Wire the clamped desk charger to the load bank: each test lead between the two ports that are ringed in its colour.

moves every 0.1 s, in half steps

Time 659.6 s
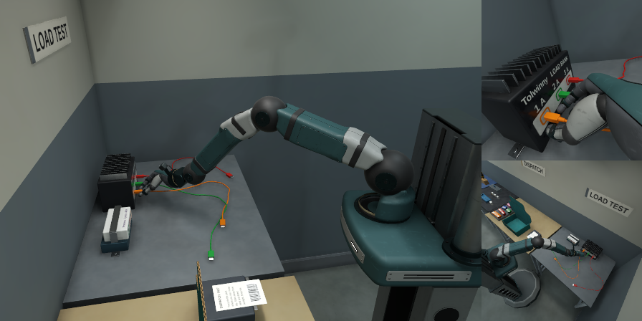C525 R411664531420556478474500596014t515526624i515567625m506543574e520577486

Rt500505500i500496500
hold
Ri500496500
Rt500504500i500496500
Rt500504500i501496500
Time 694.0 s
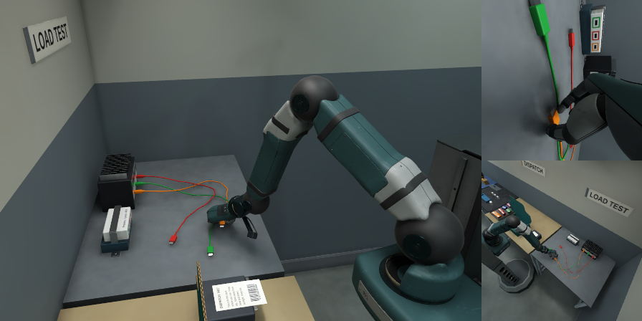C525 R485674497504574567400500506013t515527624i515566625m506544575e539553436

hold
hold
Rt500505500i500496500
hold
Rt500505500i500496500
Rt500505500i500496500
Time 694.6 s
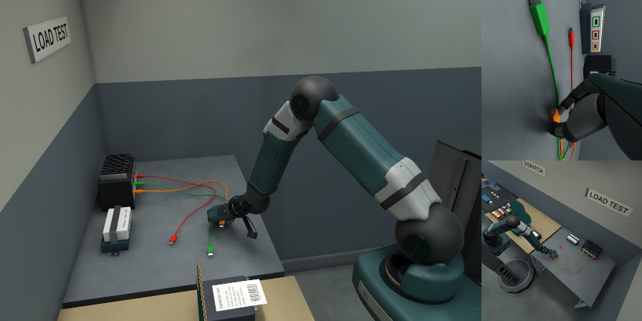C525 R485674497504574567400500506007t515531624i515563625m506544575e539553436

Ri500496500
Rt500501499i500498499
Rt501504498i501495498m500500497
Rt501505498
Ri501497499m500500497
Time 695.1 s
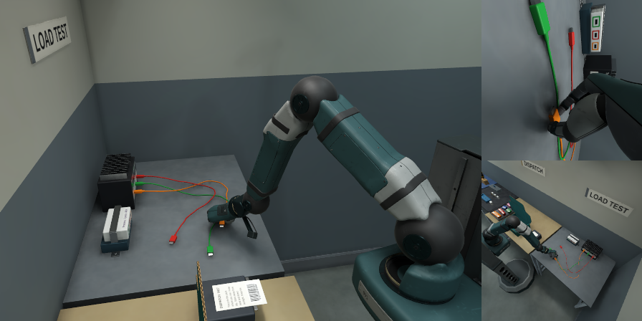C525 R485674498504574567400500506006t515532624i516561625m506544573e539553436

Rt500505499m500500497
Rm500500497
Rm500500497
hold
hold
R500498500
